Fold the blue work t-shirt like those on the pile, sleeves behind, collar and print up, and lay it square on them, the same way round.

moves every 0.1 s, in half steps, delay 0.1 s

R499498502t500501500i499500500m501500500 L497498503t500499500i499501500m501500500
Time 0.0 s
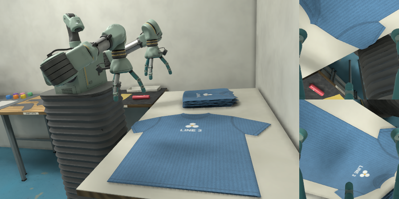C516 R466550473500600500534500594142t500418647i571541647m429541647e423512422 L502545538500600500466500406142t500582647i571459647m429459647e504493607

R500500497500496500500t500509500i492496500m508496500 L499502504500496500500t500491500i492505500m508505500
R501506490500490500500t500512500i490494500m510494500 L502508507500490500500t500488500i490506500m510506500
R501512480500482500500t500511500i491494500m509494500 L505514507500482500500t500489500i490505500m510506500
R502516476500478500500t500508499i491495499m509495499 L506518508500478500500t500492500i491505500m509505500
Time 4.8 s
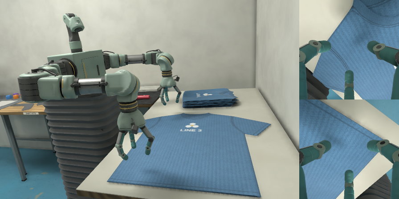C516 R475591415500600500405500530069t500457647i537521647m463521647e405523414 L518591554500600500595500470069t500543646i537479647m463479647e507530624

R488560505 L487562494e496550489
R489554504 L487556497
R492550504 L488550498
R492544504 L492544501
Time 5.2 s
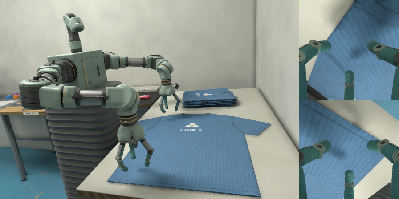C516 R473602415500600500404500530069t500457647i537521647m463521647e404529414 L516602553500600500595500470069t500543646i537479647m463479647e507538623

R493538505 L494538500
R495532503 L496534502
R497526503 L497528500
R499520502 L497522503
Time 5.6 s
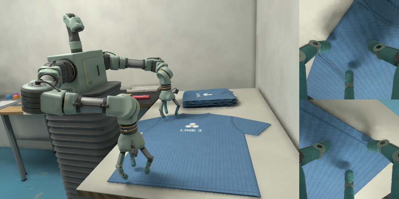C516 R473609416500600500404500530069t500457647i537521647m463521647e404532414 L515609552500600500595500470069t500543646i537479647m463479647e506543622

R500514503 L499516502
R500510503 L499510502
R497506503 L499506502
hold
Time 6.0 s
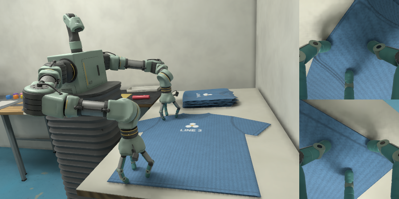C516 R473612416500600500405500530070t500457647i537521647m463521647e404534415 L515612552500600500595500470069t500543646i537479647m463479647e505545622

L499502502
hold
Lm499499500
hold
Rt500504500i496498500m504498500 Lt500496500i496502500m503502500
Rt500505500 Lm504503500
Rt500505500i496498500m504498500 Lt500495500i496503500
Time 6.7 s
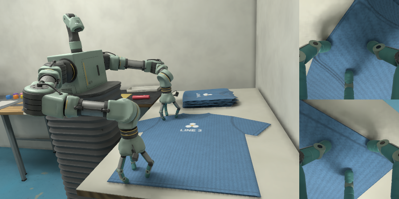C516 R473612416500600500405500530067t500459647i536521646m464521647e404534415 L515613552500600500595500470067t500541646i536479647m464479646e505545622

Rt500505500i496498500m504498500 Lt500495500i496503500m504502500
Rt500505500i496498500m505498500 Lt500495500i496503500m504502500
Rt500505500i496498500m505498500 Lt500495500i496502500m504502500
R499500502t500505500i496498500m505498500 Lt500495500i496502500m504502500
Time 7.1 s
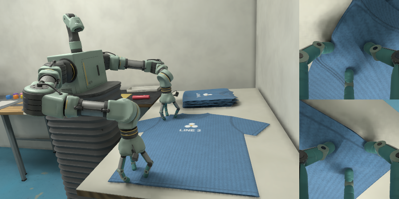C516 R473612416500600500405500530058t500465647i532519646m467519647e404534415 L515612552500600500595500470058t500536646i532482647m467481646e505545622

Rt500505500i496498500m505497500 Lt500495500i496502500m504502500
Rt500505500i496498500 Lt500495500i496502500m504502500
Rt500505500m505497500 Lt500495500i496502500m504502500
Rt500506500i496498501m505497500 Lt500495500i496502500m499500500
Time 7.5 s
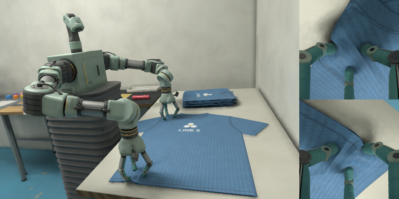C516 R473612416500600500405500530049t500470647i528516646m470517647e404534415 L515612552500600499595500470050t500531647i528484646m468482646e505545622

Rt500506500m506497500 Lt500495500i496502500m499500500
Rt500506499i496498500 Lt500495500i496502500
Rt500506500i495497500m506497500 Lt500495500i496502500
Rt500505500m507497499 Lt500495500i496502500
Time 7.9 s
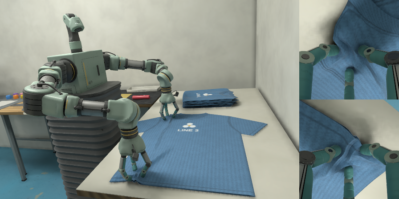C516 R473612416500600500404500530039t500476647i524515647m473515647e404534415 L515612552500600499595500470044t500525647i523486646m467482646e505545622

Rt500505500i496497500 Lt500495500i496502500
Rt500506500i496497500m507497499 Lt500495500i496503500
Rt500506500i496497500 Lt500495500i496503500
Rt500506500i496497500m506497499 Lt500495500i496503500
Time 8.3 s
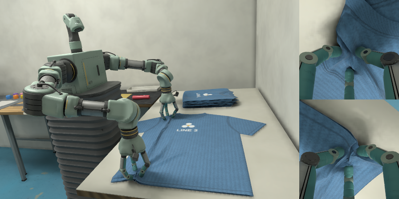C516 R473612416500600500404500530028t500483647i520511647m477512647e404534415 L515612552500600499595499470037t500520647i519489647m467482646e505545622

Rt500506499i496497500m506497499 Lt500495500i496502500m500499500
Rt500506499i496498500m506497499 Lt500495500i496502500
Rt500506500i495498500m506498500 Lt500495500i496503500
Ri495498500m506498499 Lt500494500i496503500
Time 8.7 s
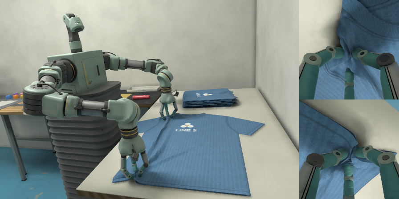C516 R473612416500600500404500530019t500489647i516509647m479510647e404534415 L515612552500600499595499470031t500514647i515491647m466481647e505545622

Rt500505500i495497500m502500499 Lt500494500i495503500
Rt500506500i495496500 Lt500494500i495503500
Rt500507499i494496499 Lt500494499i495503499
Rt500506497i493495496m508497497 Lt500499499i494504499
